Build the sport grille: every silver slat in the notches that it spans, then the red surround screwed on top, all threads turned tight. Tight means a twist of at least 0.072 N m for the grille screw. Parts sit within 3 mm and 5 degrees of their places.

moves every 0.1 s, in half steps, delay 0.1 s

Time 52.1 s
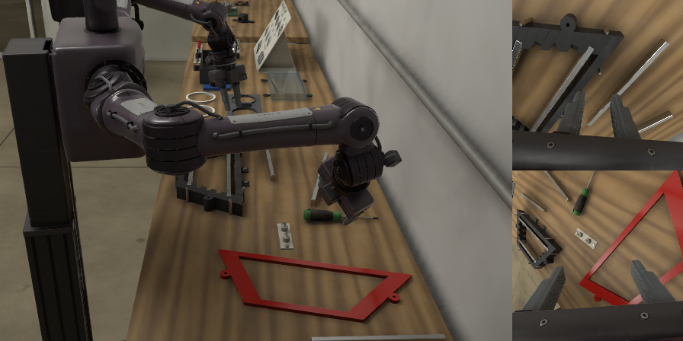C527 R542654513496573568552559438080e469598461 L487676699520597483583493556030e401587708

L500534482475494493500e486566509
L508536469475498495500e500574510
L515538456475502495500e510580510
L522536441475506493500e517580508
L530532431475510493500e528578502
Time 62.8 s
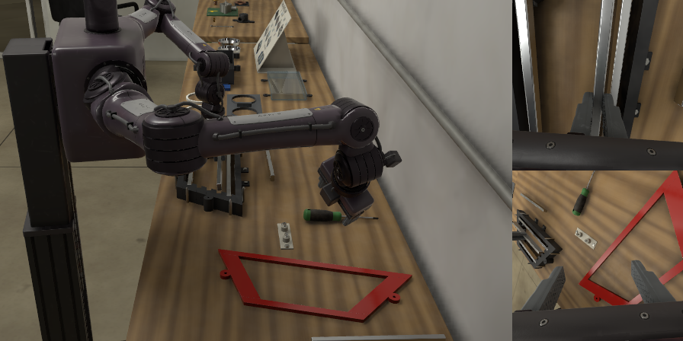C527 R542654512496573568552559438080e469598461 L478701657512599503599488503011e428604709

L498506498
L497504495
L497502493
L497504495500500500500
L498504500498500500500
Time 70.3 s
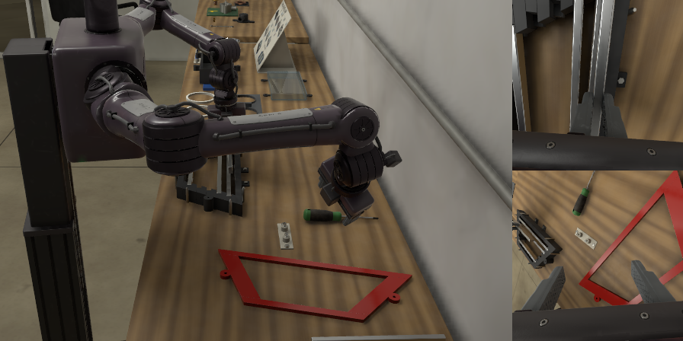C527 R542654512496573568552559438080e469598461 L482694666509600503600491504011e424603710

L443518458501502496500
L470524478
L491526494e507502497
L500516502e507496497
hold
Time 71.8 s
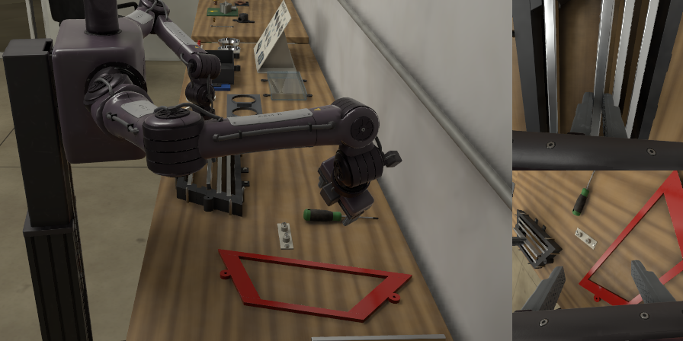C527 R542654512496574568552559438080e469599461 L471702656512599503599488503011e423606711

L499502496498500498500
L498504498496500499500
L496504497494498499500
L494502499
L494502501
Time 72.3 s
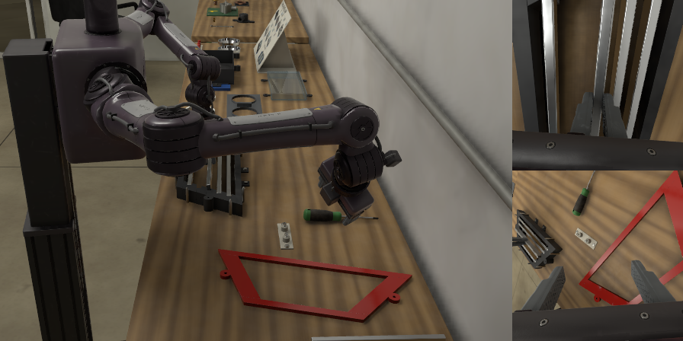C527 R542654513496574568552559438080e469599461 L471703656512599501599488503011e422606711

L494500501500500502500
L496500501498500508500
L498502502499500514500
L498506502499500516500
L498508502500500512500
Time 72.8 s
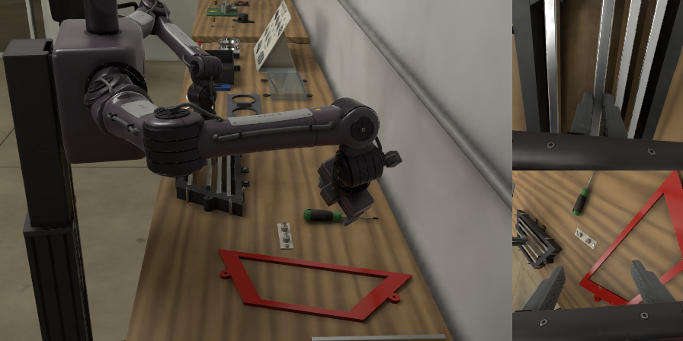C527 R542654512496574568552559438080e469599461 L470704656507600500600493504011e424606710

L498508500500500508500
L498508500
L498510502
L498510502
L498508502
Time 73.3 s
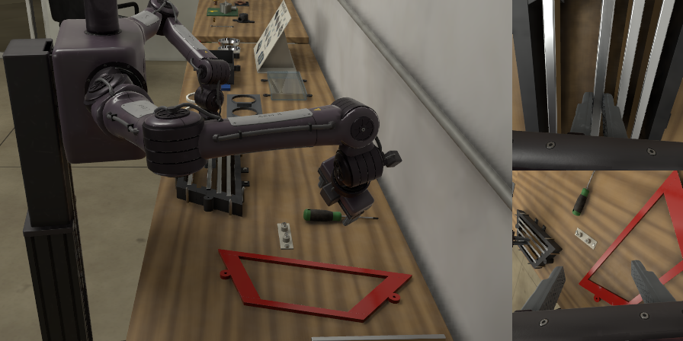C527 R542654512496574568552559438080e469599461 L470706656500600500600500504011e430606709

L498506500
L498506500
hold
L498502502
hold
hold
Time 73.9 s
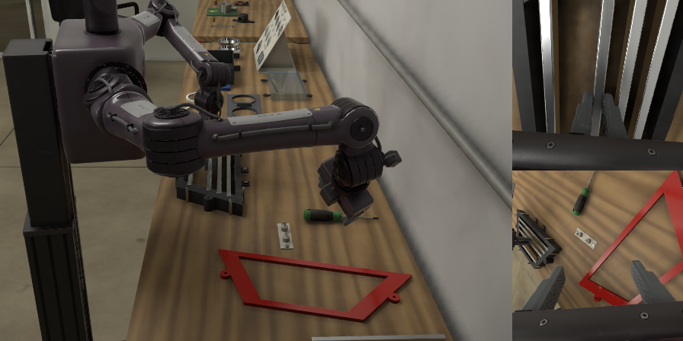C527 R542654512496573568552559438080e469599461 L470708656500600500600500504011e430607709

L498498502
hold
hold
L498500500
L498500500500500500510
L498500500500500500504
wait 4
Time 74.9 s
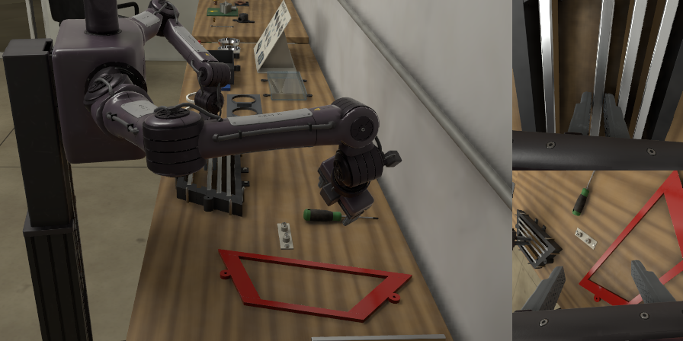C527 R542654512496573568552559438080e469599461 L470708656500600500600500504018e430607709

R498500500498500500460 L498494502
R504508491493504503460 L497476504
R512518480487508505460 L501454506
R520530469478510508500 L516436520499498496500
R526536462474514509460e535476528 L531426537499496494500
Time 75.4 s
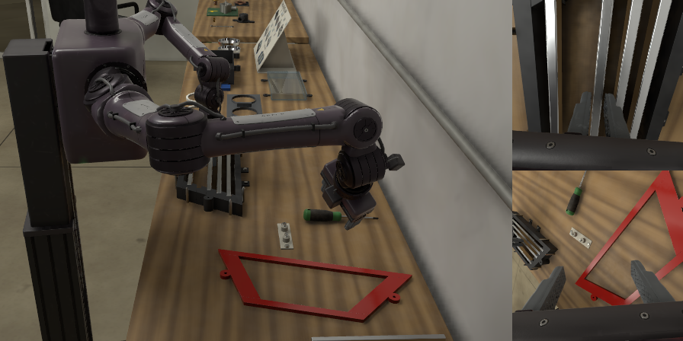C527 R544656510497577564548557434072e471598462 L471703656500600500600500504015e428605709

R529538459472516509472e531476527 L545428552499494494500
R531538457470516506500 L553436562500492492540
R531540457468518506500 L557444569502492492540
R529538457468518506500 L559450569502494492540
R530538455471518504500 L561452570500494492540
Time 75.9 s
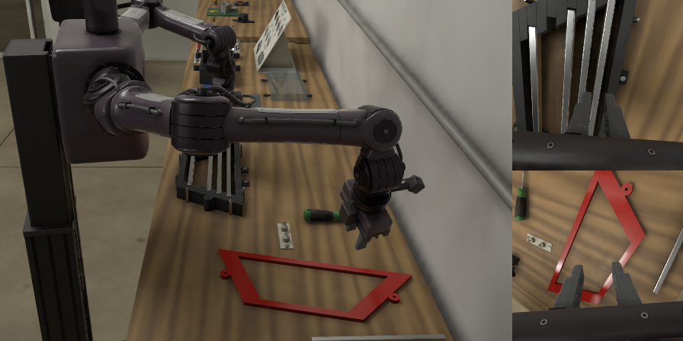C527 R552667498498591542533540415030e479594470 L484684671507600500599493510015e419602711

R530538455471518502500 L559452569500492492540e507480497
R530538455471520502500 L559450569500492490540e516470493
R530536455471520502500 L561450570500494490535e522472492
R530536455471520500500 L559452569500494492500
R527534459474518499500 L554456564500494492500e526476491
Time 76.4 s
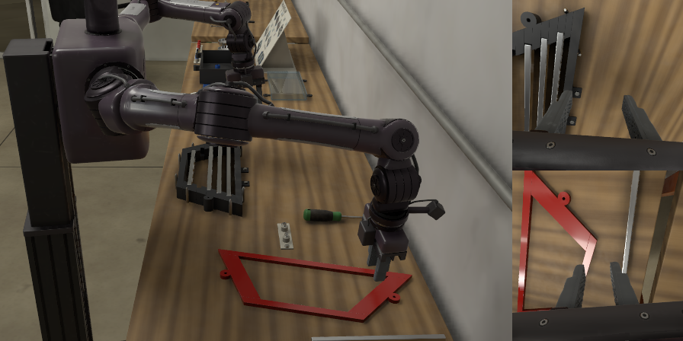C527 R561678486499599516515516402030e489594478 L501671690515599500598485516067e420597710

R523528466480512498500 L543464550499496494500e527472489
R516520473488506500500 L529472537501496496500e524478491
R507510485 L513484517
L501494504
hold
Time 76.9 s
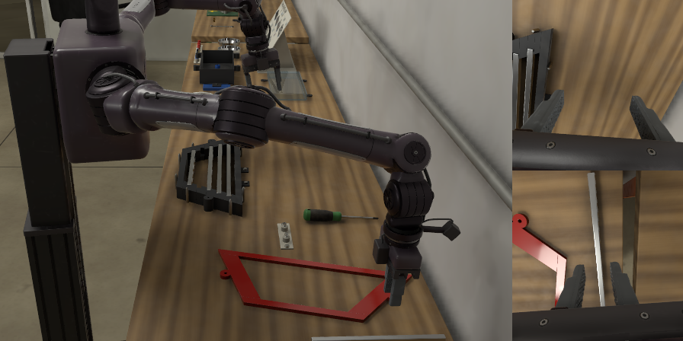C527 R568685477499600500505500400030e495598486 L512662702519598500596481520080e425591708

hold
L498500500
hold
L498500498
L498500498
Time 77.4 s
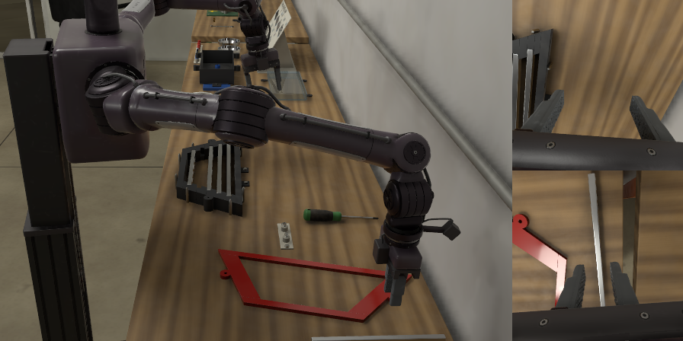C527 R568685478500600500505500400030e495598486 L512663702519598500596481520080e425592708

hold
hold
R492516500
R486536499
R480558498
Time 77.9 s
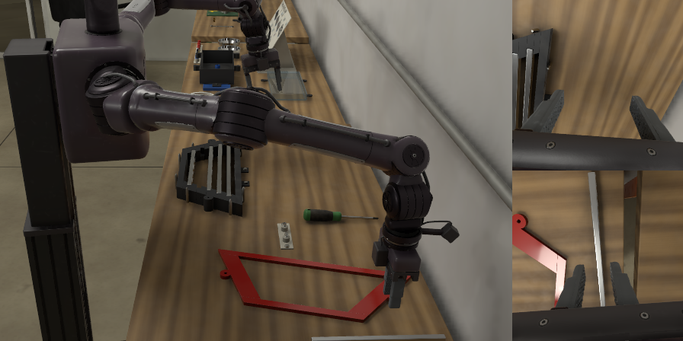C527 R567688478500600500505500400030e495598486 L512663702519598500596481520080e425592708

R480570498
R484570501500502498500
R490560500e502544502
R494544501e507538507
R494528499e508522510
